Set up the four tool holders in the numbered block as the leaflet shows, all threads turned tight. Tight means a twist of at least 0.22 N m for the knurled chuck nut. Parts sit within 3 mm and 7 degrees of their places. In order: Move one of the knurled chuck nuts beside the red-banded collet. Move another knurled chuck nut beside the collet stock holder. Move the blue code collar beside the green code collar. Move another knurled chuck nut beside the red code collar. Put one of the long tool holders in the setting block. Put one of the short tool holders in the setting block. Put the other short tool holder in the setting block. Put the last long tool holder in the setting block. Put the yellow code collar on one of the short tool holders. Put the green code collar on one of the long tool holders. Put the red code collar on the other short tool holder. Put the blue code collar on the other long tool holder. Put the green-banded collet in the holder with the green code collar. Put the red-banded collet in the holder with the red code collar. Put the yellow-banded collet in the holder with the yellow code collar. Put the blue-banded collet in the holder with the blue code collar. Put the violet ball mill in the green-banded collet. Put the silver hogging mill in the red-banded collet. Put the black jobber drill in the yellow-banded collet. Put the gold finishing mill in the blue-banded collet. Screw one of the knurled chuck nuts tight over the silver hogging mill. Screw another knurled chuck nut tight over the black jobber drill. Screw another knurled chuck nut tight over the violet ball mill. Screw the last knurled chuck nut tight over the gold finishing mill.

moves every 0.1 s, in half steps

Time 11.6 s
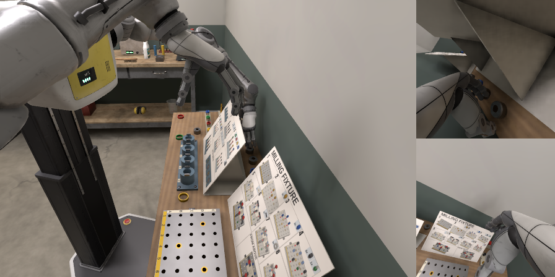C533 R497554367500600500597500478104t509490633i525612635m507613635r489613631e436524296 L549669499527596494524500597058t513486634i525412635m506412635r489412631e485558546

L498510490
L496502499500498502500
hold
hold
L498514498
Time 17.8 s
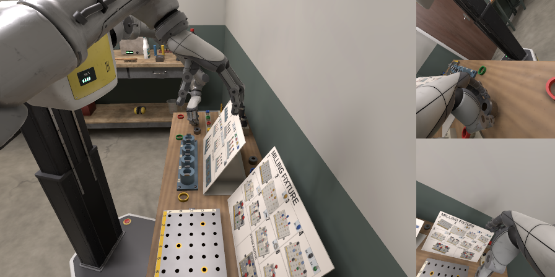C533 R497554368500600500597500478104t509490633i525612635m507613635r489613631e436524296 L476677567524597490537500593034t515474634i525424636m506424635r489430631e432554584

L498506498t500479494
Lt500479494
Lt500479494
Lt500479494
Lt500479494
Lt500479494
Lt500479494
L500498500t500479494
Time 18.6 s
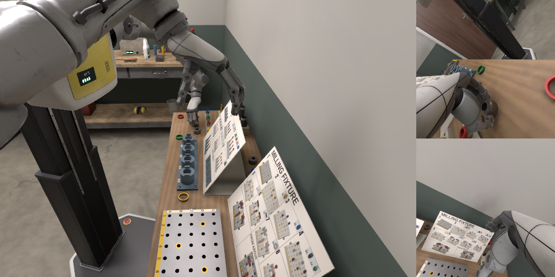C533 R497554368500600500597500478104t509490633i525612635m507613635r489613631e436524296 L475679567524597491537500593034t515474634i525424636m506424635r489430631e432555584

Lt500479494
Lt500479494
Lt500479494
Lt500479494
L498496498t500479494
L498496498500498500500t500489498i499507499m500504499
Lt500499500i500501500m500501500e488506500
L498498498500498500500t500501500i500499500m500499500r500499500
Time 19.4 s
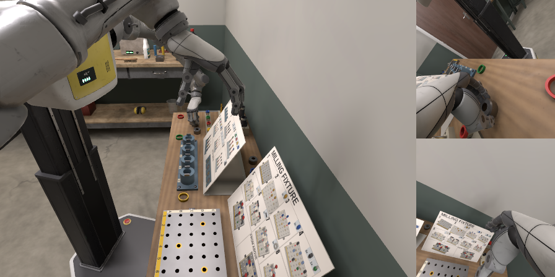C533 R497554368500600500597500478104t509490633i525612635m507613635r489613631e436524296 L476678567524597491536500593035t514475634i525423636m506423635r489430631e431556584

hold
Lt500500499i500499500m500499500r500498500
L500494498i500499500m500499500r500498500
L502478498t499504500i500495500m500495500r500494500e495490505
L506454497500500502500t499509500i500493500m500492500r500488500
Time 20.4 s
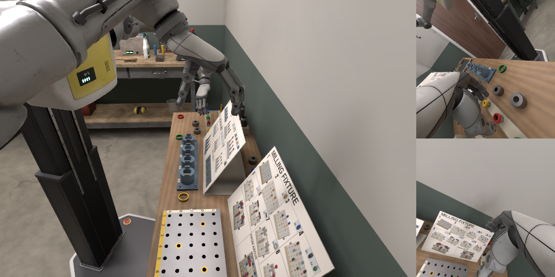C533 R497555368500600500597500478104t509490633i525612635m507613635r489613631e436524296 L491656565523597488529505595057t513486634i525412636m507413635r489412631e433544585

L592438491489482494500e527496492
L593446489489482492500e529512491
L595454485489484492500e530518487
L600460478491486491500e542528483
L601466474492490491500e547532478
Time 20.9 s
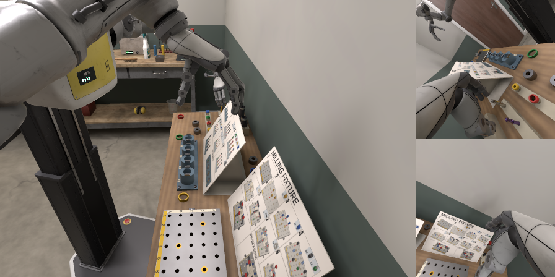C533 R497554368500600500597500478104t509490633i525612635m507613635r489613631e436523296 L515644562530594482517513598057t513486634i525412636m507413635r489412631e441546583

L600480464494492491500e550538474
L598486454496494490500e558538468
L590498441499498492500
L579510427501500494500
L562520421503502493500
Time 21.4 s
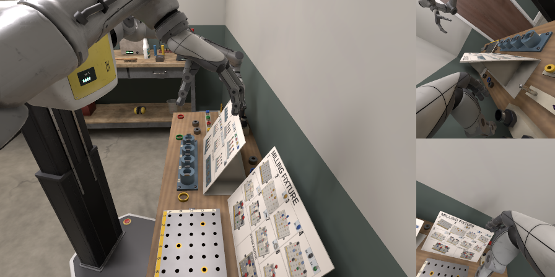C533 R497554368500600500597500478104t509490633i525612635m507613635r489613631e436524296 L542643546536591480515515598057t513486634i525412636m507413635r489412631e455556574

L543524426
L526524433503504495500
L518522438e528522473
L513522441502504498500e528518473
L511522440502506498500
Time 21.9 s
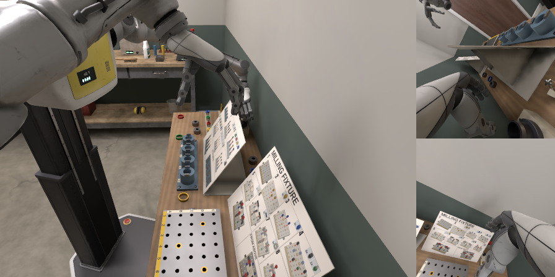C533 R497554368500600500597500478104t509490633i525612635m507613635r489613631e436523296 L549650530537591481519513597057t513486634i525412636m507413635r489412631e462562567

L508524438502506498500
L507522440502504498500
L505522441502504500500
L503520441502506500500
L503520441502506500500
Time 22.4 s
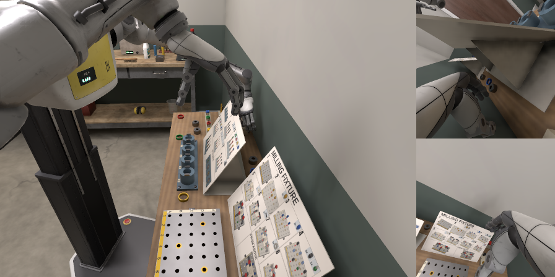C533 R497554368500600500597500478104t509490633i525612635m507613635r489613631e436523296 L551657514537591480524511597057t513486634i525412636m507413635r489412631e467568561

L503520443502506500500e524514470
L501520441502506500500e526512470
L501518441502506500500
L499518443502504500500
L499516443502504500500
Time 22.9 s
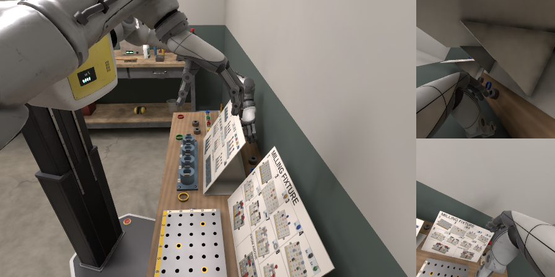C533 R497554367500600500597500478104t509490633i525612635m507613635r489613631e436524296 L552663499536591480528510596057t513486634i525412636m507413635r489412631e472572554

L499516443504504501500
L499516443505506503500
L499514445505504503500
L497516446505502505500e528506461
L497514446507500505500
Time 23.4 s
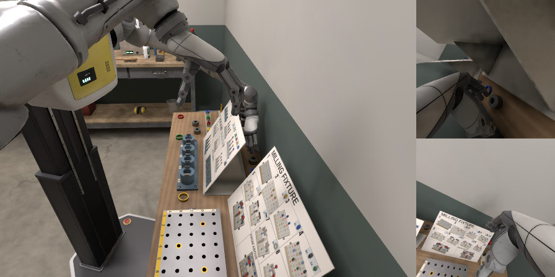C533 R497555367500600500597500478104t509490633i525612635m507613635r489613631e436524296 L551667486532593482531507595057t513486634i525412636m507413635r489412631e477575546

L498510448511500506500
L497508454511498508500
L497504466512496510500
L495500483509496509500
hold
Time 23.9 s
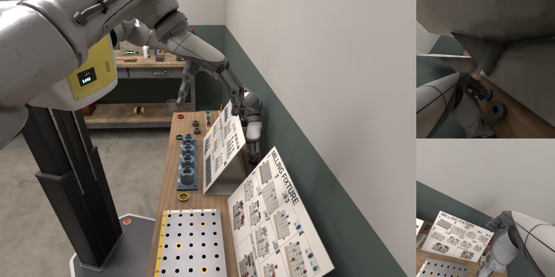C533 R497555367500600500597500478104t509490633i525612635m507613635r489613631e436524296 L551670476525597492529500596057t513486634i525412636m507413635r489412631e483574539

L496498501
hold
hold
hold
hold
Le518480487
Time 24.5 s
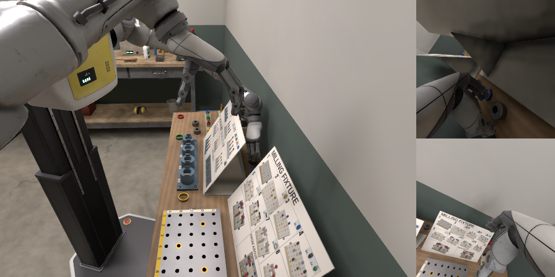C533 R497554367500600500597500478104t509490633i525612635m507613635r489613631e436524296 L551670477525597492529500596057t513486634i525412636m507413635r489412631e483574539

Le532460483
L500496500e537456478
Le532462475
Le532464471
Le529466469
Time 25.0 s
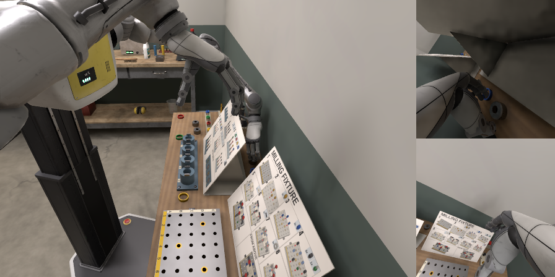C533 R497554367500600500597500478104t509490633i525612635m507613635r489613631e436523296 L551670477525596492529500596057t513486634i525412636m507413635r489412631e491562535

Le526478470
hold
hold
hold
hold
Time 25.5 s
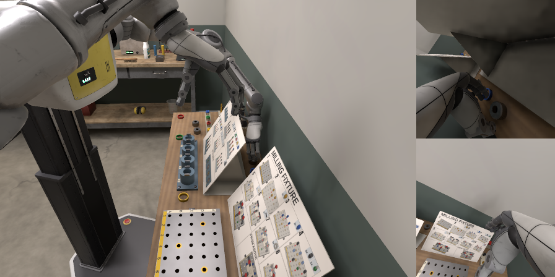C533 R497554367500600500597500478104t509490633i525612635m507613635r489613631e436524296 L551670477525597492529500596057t513486634i525412636m507413635r489412631e494559532

L496514501
L496532501e491544483
L496540499e489552480
L496534501
L496522501
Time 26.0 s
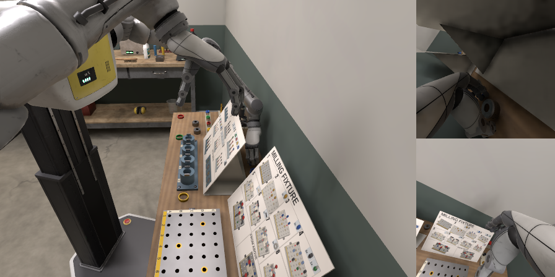C533 R497555367500600500597500478104t509490633i525612635m507613635r489613631e436524296 L551678477525597492529500596057t513486634i525412636m507413635r489412631e492567529

L496510501
hold
hold
hold
Lt501496501i500504500m500504500r500504500
Lt501492501i500507500m500507500r500507500
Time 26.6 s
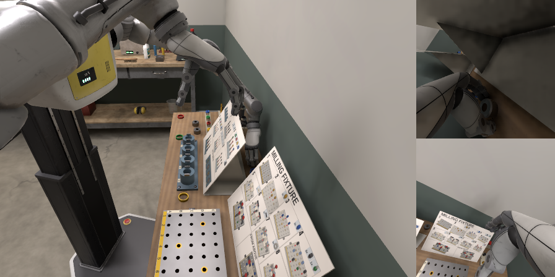C533 R497554367500600500597500478104t509490633i525612635m507613635r489613631e436524296 L551679477525597492529500596053t513484634i525414636m506415636r489414631e491568528

L498496500t502490500i500510499m500510500r500510500
Lt502489500i500510500m500511500r500510500
Lt502490500i500506500m500505500r500510500
Lt500501500i500502500m500501500r500505500
Lt500493498i499504499m500503499r500504500
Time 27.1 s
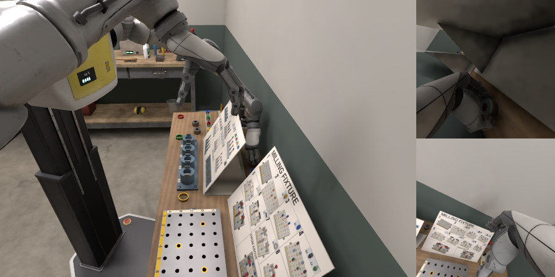C533 R497554367500600500597500478104t509490633i525612635m507613635r489613631e436524296 L551679477525597492529500596037t514476635i525423636m507423636r489427632e491568529

Lt501484496i499509498m500506498
Lt502476493i498512496m500508497
Lt502478494i499512497
Lt502477494i499514497m500509498r500502500
Lt502478494m500510497
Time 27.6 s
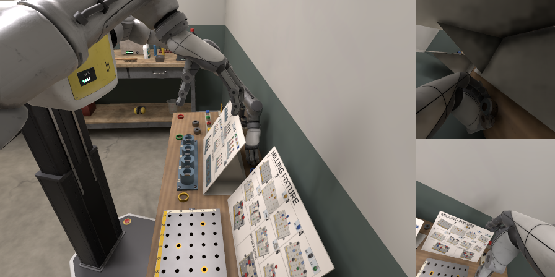C533 R497554367500600500597500478104t509490633i525612635m507613635r489613631e436524296 L551679477525597492529500596034t515474634i526424635m507424636r489430632e491568528

Lt502478494
Lt502478494
Lt502477494
Lt502477494
Lt502477493
L496498501t502477493
Lt502477493
Lt502478494
Lt502478494
Lt502478494
L498494500t502477494
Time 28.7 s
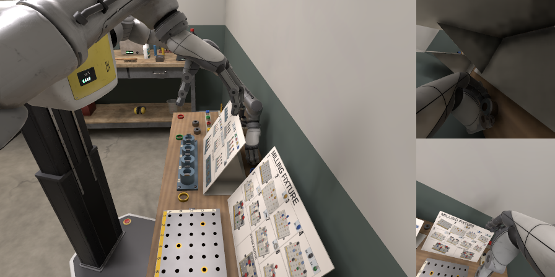C533 R497554367500600500597500478104t509490633i525612635m507613635r489613631e436524296 L551679477525597492529500596034t515474634i526424636m507424636r489431631e491568529

L498478502502502498500t502477494
L497460507501506494500t502478494
L496456515500508490500t502478494
L496462525500510488500t502478494
L498468537500508488500t502478494e493476530
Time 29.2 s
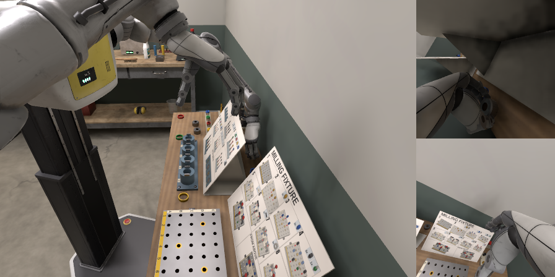C533 R497554367500600500597500478104t509490633i525612635m507613635r489613631e436524296 L551671480531595492534497594034t515474634i526424636m507424636r489431631e491561536

L499470545500506490500t502478494
L500472549501502492500t502478494i497514496
L498474551t502478494
L498474551501498496500t502478494
L498474553t502477494
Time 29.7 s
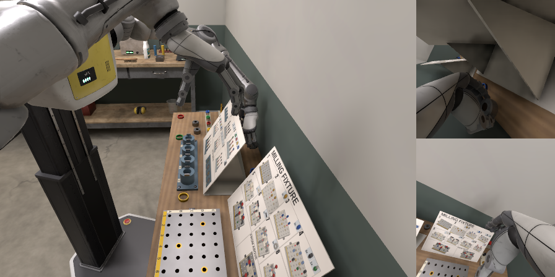C533 R497554367500600500597500478104t509490633i525612635m507613635r489613631e436523296 L551664492537593492535494593034t514474634i525424636m507424636r489431631e487555546

L498472553500496498500t502477494e488482524
L498472553500494500500t502477494
L498472553502494500500t502477494
L496472553502494500500t502477494
L494470554500494502500t502477494
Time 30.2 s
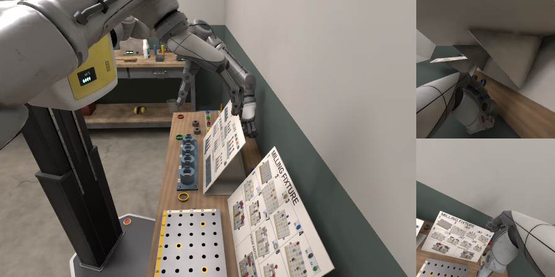C533 R497554367500600500597500478104t509490633i525612635m507613635r489613631e436524296 L552658507538592494531493595034t514474634i525424636m507424636r489431631e482550554

L494470554t502477494
L494468554500496502500t502477494e487482518
L493468556500494502500t501477494e487480518
L490468554501494504500t501477494e488480516
L488468555501494504500t501477494e488484516
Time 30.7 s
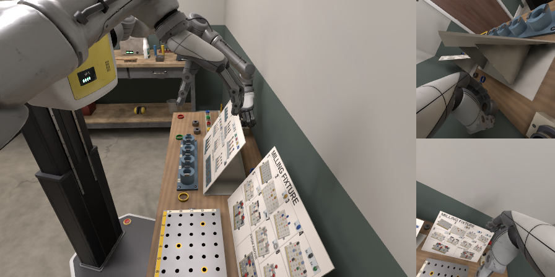C533 R497554368500600500597500478104t509490633i525612635m507613635r489613631e436523296 L550650522536593496526494596034t514475634i525424635m507424635r489431631e477544560

L487466555499494504500t501477494e486482516
L483466557499494506500t501477494e484482517
L481466556499496506500t501477494
L477466556499496506500t501477494
L469464560499494506500t501477494e472488525
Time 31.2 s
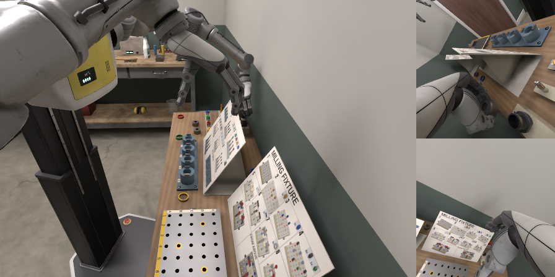C533 R497554368500600500597500478104t509490633i525612635m507613635r489613631e436524296 L546642537532595496522496597034t514475634i525424635m507424635r489431631e471538566

L458462564499494508500t501477494e462486530
L440466568499496508500t501477494e460480531
L424470569497496509500t501477494e451470534
L411480561497496507500t501477494e450466532
L399494553t501477494
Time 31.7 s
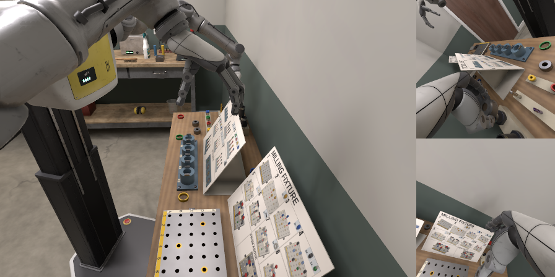C533 R497554368500600500597500478104t509490633i525612635m507613635r489613631e436524296 L530635554525597496518499598034t514475634i525425635m507424635r489431631e458531576

L398504547498498502500t501477494
L398512545t501477494
L400520546500498502500t501477494i499514496
L402528548500498502500t501477494
L405536550t501477494
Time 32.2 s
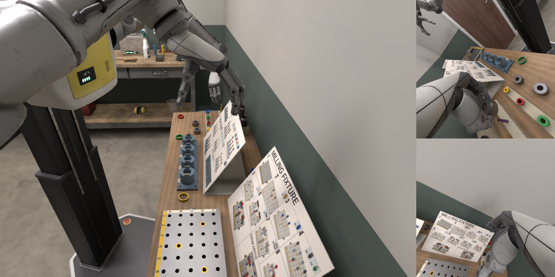C533 R497554368500600500597500478104t509490633i525612635m507613635r489613631e436524296 L505640567525597496516500599034t514475634i526425635m507424635r489431631e445525582

L409540553500498500500t501477494e462522516
L414546554500496500500t501477494e456534517
L416552556500496500500t501477494e460542515
L423560553500496500500t501477494e461554512
L431570548t501477494e459574511
